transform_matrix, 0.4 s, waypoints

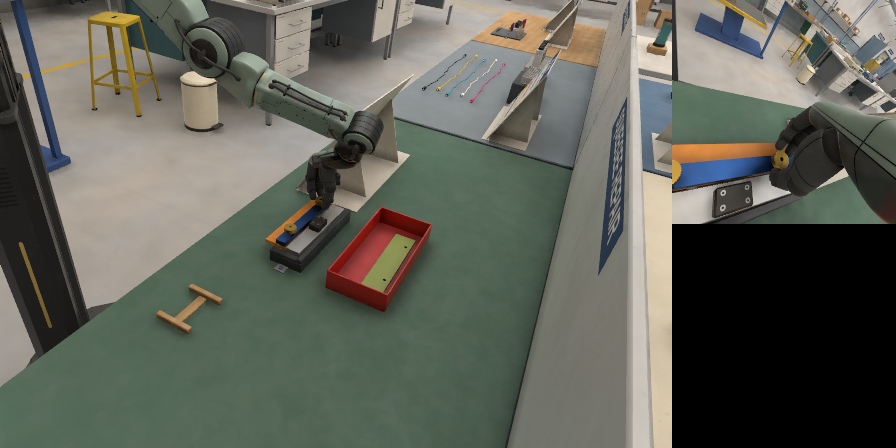R 555 -266 76, 0 0 -100, -2 100 0, 30, tips 20 32 148, 31 81 150, 8 81 150, -14 48 79. Base. Camera 118 -1179 712, 38 72 -57, 91 -41 10
matrix: -1.000 -0.019 -0.002 0.555 -0.019 1.000 -0.003 -0.266 0.002 -0.003 -1.000 0.076; gripper: 0.030; thumb: 0.020 0.032 0.148; index: 0.031 0.081 0.150; middle: 0.008 0.081 0.150; ring: -0.014 0.048 0.079
base: 0.000 0.000 0.000

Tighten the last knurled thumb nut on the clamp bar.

matrix: -1.000 -0.017 -0.004 0.555 -0.017 1.000 0.003 -0.266 0.004 0.003 -1.000 0.076; gripper: 0.019; thumb: 0.020 0.036 0.148; index: 0.031 0.072 0.150; middle: 0.008 0.073 0.150
base: 0.001 0.000 0.000
